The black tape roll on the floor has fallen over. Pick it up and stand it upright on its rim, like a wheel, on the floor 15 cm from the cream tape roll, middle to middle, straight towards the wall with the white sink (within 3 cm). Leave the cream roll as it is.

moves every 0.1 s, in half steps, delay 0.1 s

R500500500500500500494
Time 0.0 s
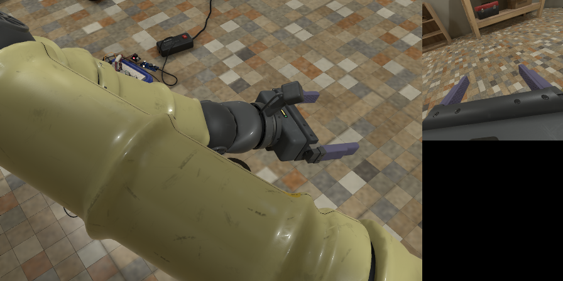C553 R548624349589533532535498406110e455546297

R502502506495502497500
R505504515487506494484
R510508524482510489500
R513512532475512487489
R512514536470514485500
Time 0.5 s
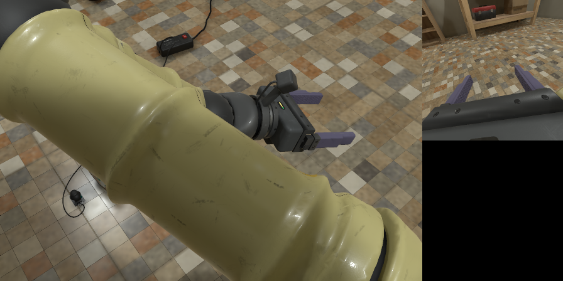C553 R550626354593530522528482406082e463544309

R513512538469516483490
R513514538471514482500
R513512538472514484489
R513512538470514485500
R513512538470514485494
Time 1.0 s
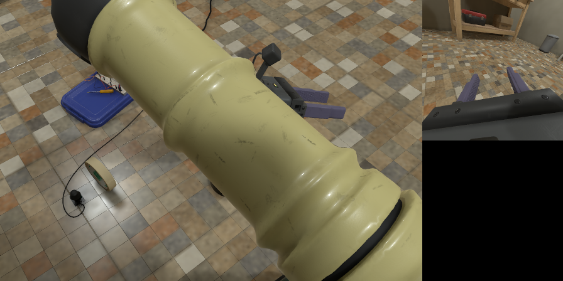C553 R553629364598519503511455411061e474551323

R511510532474512485500
R507508527479510488500
R504504518487506494500
R504502507495502497500
hold
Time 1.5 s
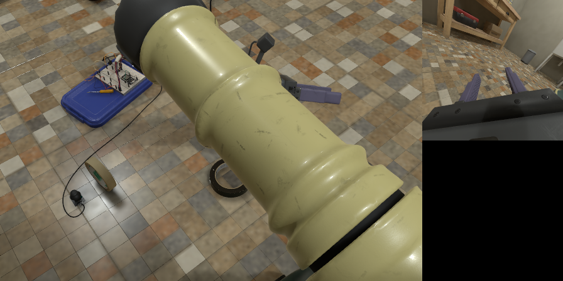C553 R555631371599508491497439421055e484563332

R500500500
hold
hold
R488514502504494505500
R473530503506488511500
R461546504506482517500
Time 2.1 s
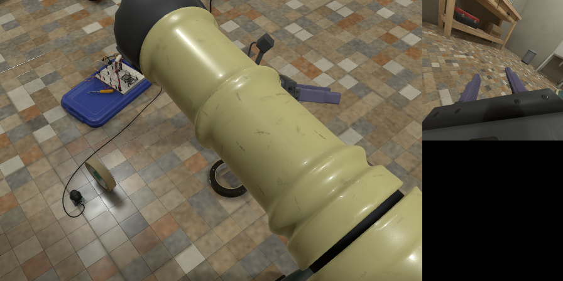C553 R554633371599509493500439421055e483563332

R453556505507480521500
R447562505510478524500
R446564508510476524500
R445564506510476524500
R445562506510476524500
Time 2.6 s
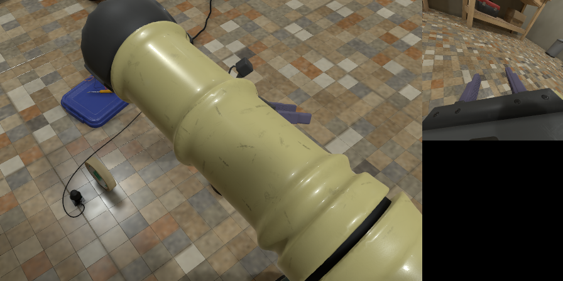C553 R539650373594530516529449419055e474565324

R443562506510476524500
R443562506508476525497
R443562506508476525497
R443562506510476524500
R441560507510476524500
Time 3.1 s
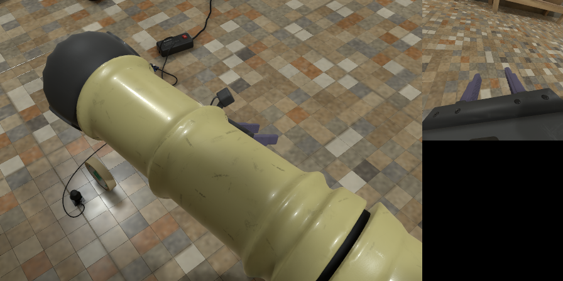C553 R523668374579548539557466425052e465571314

R441560507510476524496
R439560506510476524500
R439560506508476525500
R441556505508478523500
R444552504509478522497
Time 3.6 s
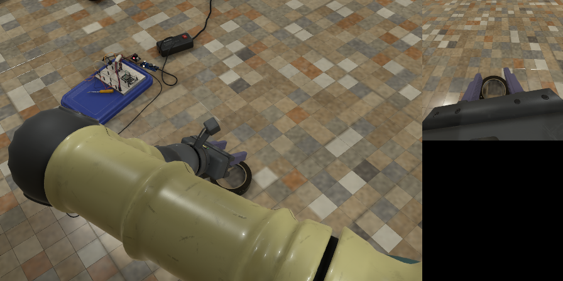C553 R507685375556559558577487438048e456586298

R453542503508482518500
R466530501504488513500
R482514502503492508500
R494504500
hold
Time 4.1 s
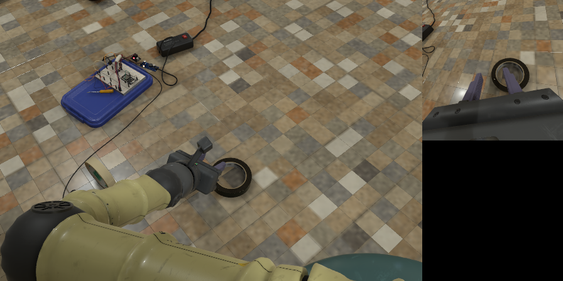C553 R498693375541562567585500447045e454600285

hold
R505516509499500498497
R509532516
R513542519500502500500
R511546520500502500497
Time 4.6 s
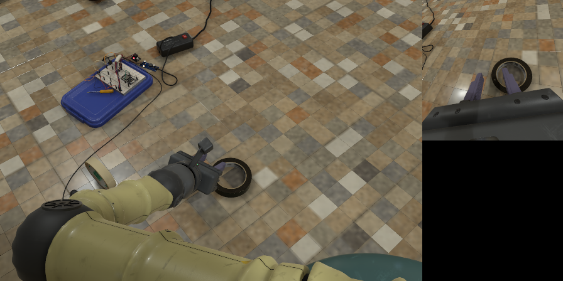C553 R499697377541562567585500447042e456602288

R510540518
R508532512500500500497
R505526509
R502522506500498500497
R503512503
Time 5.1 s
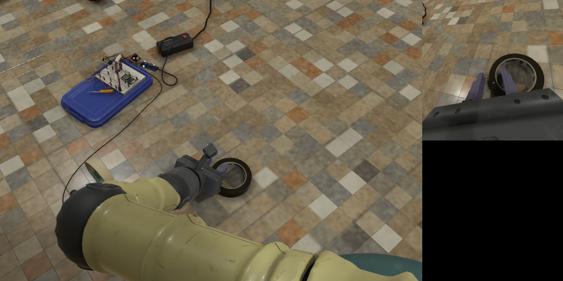C553 R502708381542562566584500447033e464608297

R501502502500500500497
hold
R499500498500500500497
hold
R500498500500500500497
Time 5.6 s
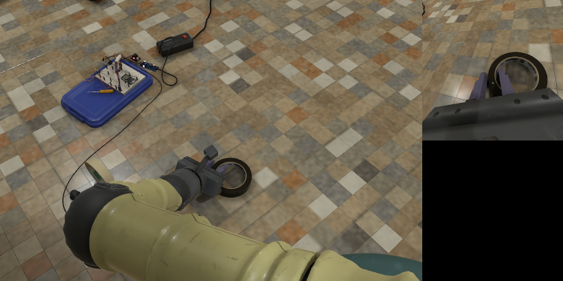C553 R502709381542562566585499447027e464609297

hold
R500500500501500502497
R500500500
R500500500500500500497
hold
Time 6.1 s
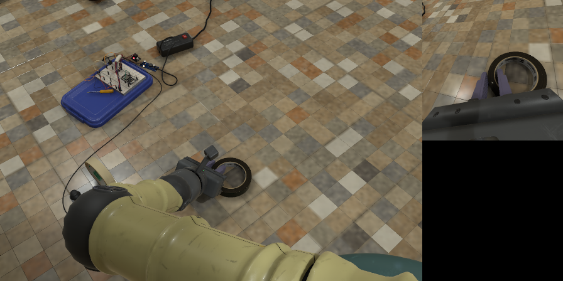C553 R502709381542562567585500447019e464609297

R500496500
R498484501
R495468497
R486452490
R477444482500500500497
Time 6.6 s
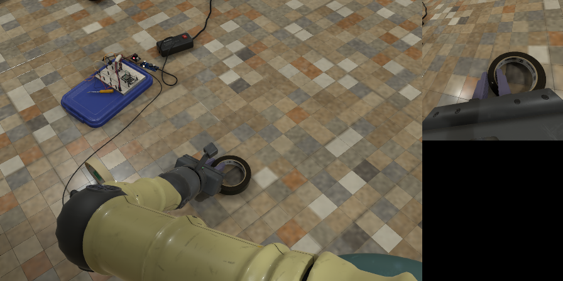C553 R501705381542562566585500447019e462607296

R475448481500500500496
R479460482499500498508
R485480488
R495494497
hold
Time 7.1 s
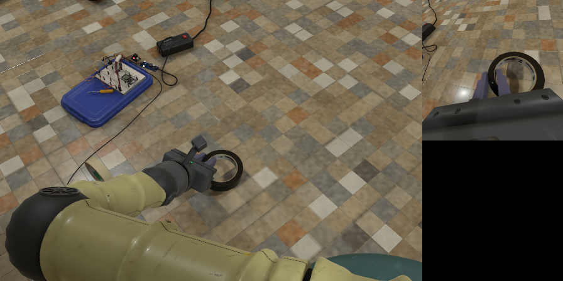C553 R496694377542562566585499447019e455597290

hold
hold
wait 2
Re498510488
hold
Re499514484
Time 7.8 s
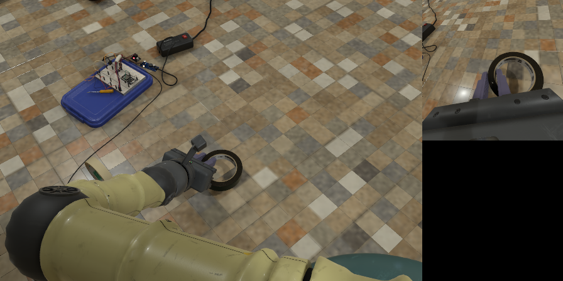C553 R496694377542562566585499447018e455598289

hold
R499500498e498510488
Re498510488
hold
Re500506494
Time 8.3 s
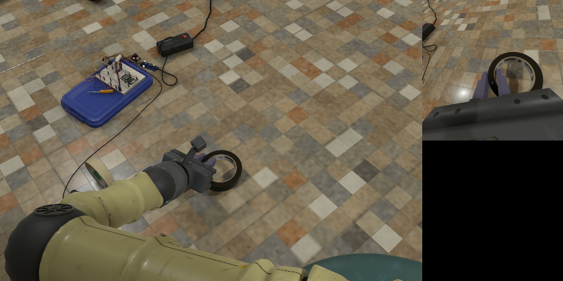C553 R496694377542562567585499447018e454601285

R500498500501502502500
R494494496503500508500
R487488492505500515500
R479484486508500525500
R473480484510502530500
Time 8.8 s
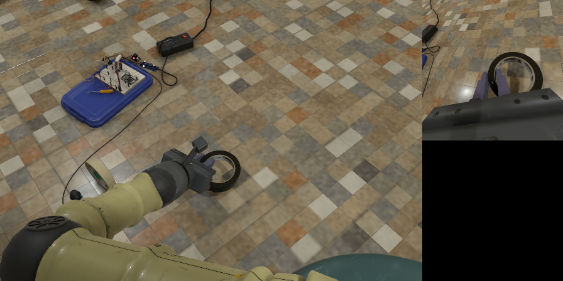C553 R494692376538563568585506447018e453601282

R469476483511502532500e487500454
R466476482509502535500e488492464
R466478482509502535500e488488470
R468480481508502535500e490492470
R469480483505502534500e492492475
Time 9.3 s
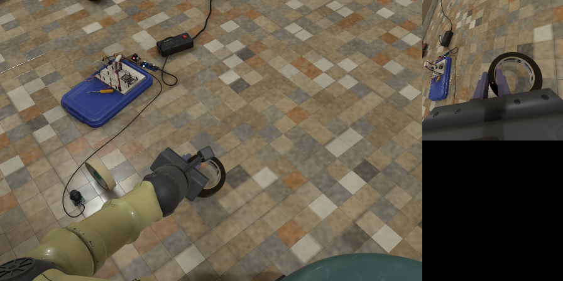C553 R486687371519566573577536447018e450600270

R471482482503502535500e492488484
R468484481504502537500e492484490
R468484481501502535500e492480496
R470488480499502536500
R470490480497502537500
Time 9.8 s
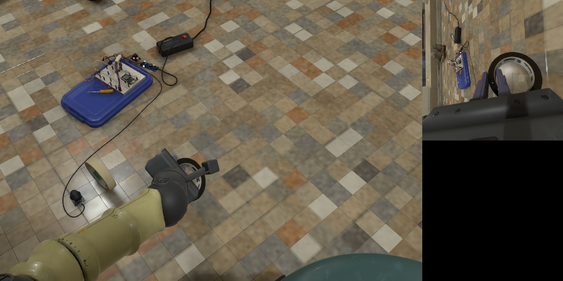C553 R477682366498566575558561447018e448597266

R468490481495500535500
R470492480492500534500
R470494480493502536500
R470498480493502536508
R470502480492500534500
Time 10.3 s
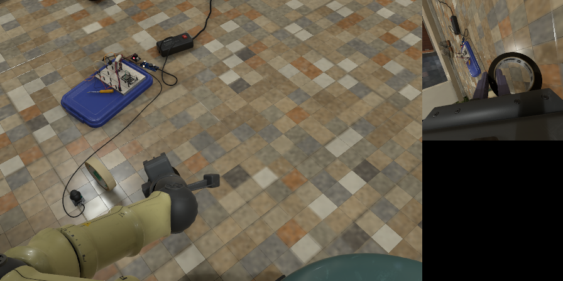C553 R468679359474565571531575442018e446590270

R468504481490500535500
R468510479489500535500
R470518478488500534500
R470526478487500532500
R470532478487500530500
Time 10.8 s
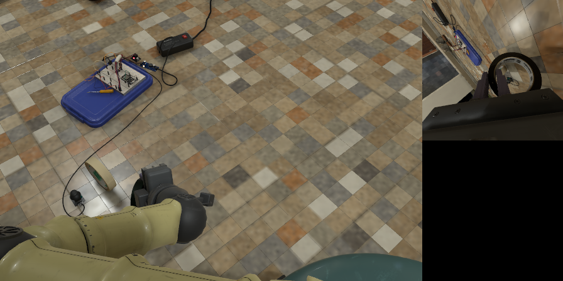C553 R460682354456561566508575435017e448590275

R475532483487500523500
R484528489491498516500
R492516494494498508500
hold
R499500498
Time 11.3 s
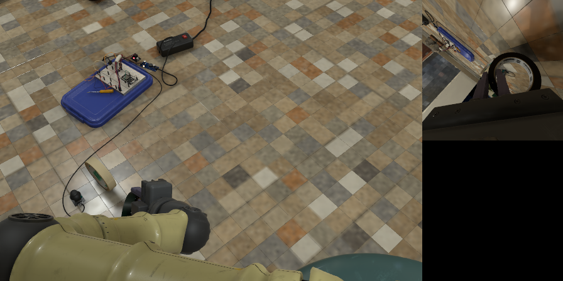C553 R455689350445558560494568427017e450594281

hold
hold
R499508503501500502500
R497518503
R495522504
R497520503500500500510
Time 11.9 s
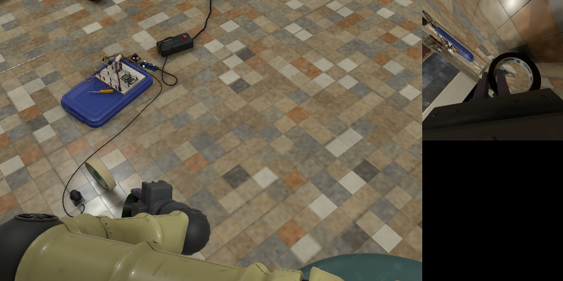C553 R454691350444558560493569427017e451596281

R499510503500500500506
R501500502500500500505
R499496504
R499496504500500500504
R501496504
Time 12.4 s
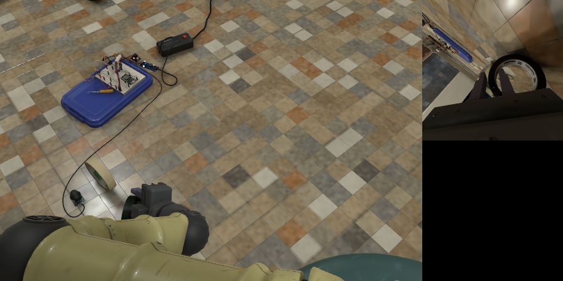C553 R454694351444558560493569428027e452598282

hold
R501498502
hold
hold
hold
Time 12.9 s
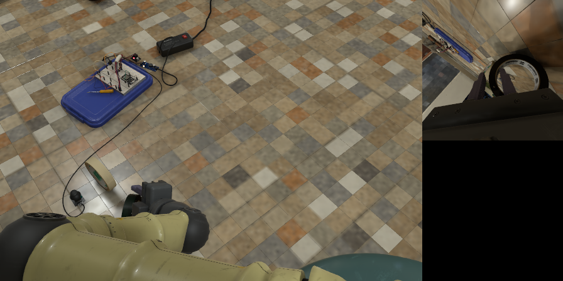C553 R454693352444558560493569428032e452597282

hold
R502498499
R516494492e499506492
R533486485500500500513
R549470475
R557452468500500500532
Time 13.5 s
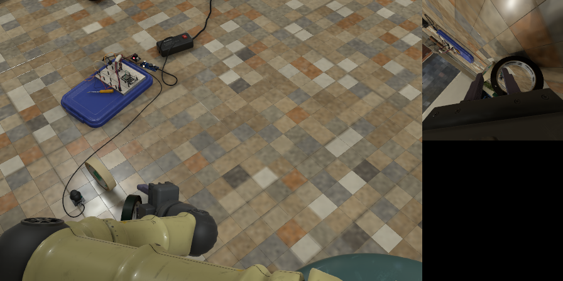C553 R461690349444558560493569427045e452597281

R550434467
R539424466500500500525
R530432469
R524448477
R513472489
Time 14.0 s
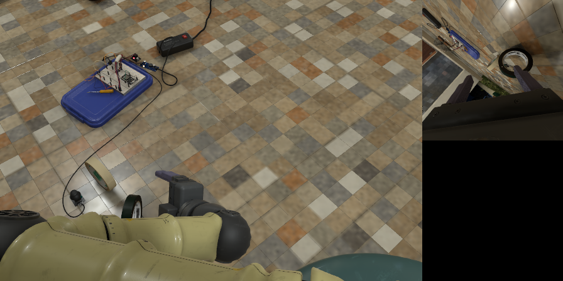C553 R471673341445558560493568427090e449590279

hold
hold
hold
hold
hold
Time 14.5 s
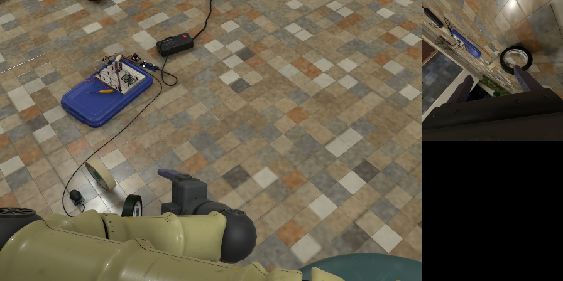C553 R472671340444558560493568427090e448588279

hold
hold
hold
hold
hold
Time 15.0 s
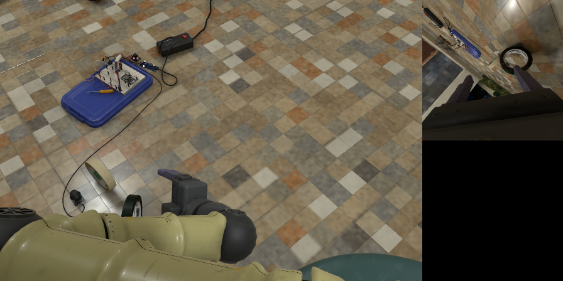C553 R472671340444558560493568427090e448588279

done
